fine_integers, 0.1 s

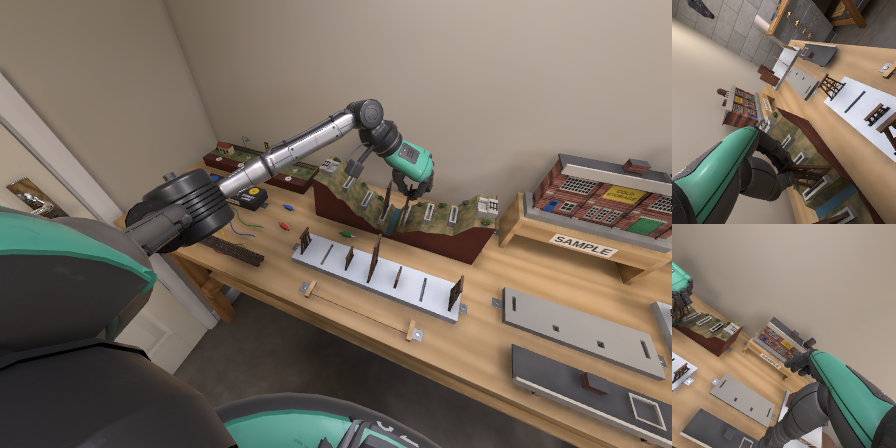R 392 -305 1269, 0 0 -100, 100 0 0, 96, tips 15 -12 123, 21 106 124, 4 106 125, -13 107 122, -28 104 102. L 571 63 1049, 34 -5 -94, 3 100 -4, 0, tips 15 -39 124, 23 -54 125, 7 -53 125, -10 -43 56, -22 -42 51. Base. Head 24 46. Camera 82 33 1436, 62 28 -73, 41 -91 -1
39177,-30542,126857,22217,22204,0,9600,1496,-1202,12307,2111,10563,12425,395,10631,12533,-1254,10666,12163,-2814,10435,10223,57138,6331,104933,369,27965,-670,0,1495,-3883,12376,2311,-5365,12539,657,-5313,12473,-972,-4321,5556,-2208,-4199,5064,0,0,0,4191,8027

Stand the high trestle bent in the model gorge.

39201,-30589,126820,22213,22214,1,9600,1492,-1200,12307,2112,10562,12425,393,10631,12533,-1256,10666,12164,-2815,10434,10224,60564,6384,104515,484,27655,-752,0,1692,-5172,11898,2153,-4592,12242,595,-4733,12198,-982,-4346,5548,-2176,-4200,5057,0,4,0,4184,8027
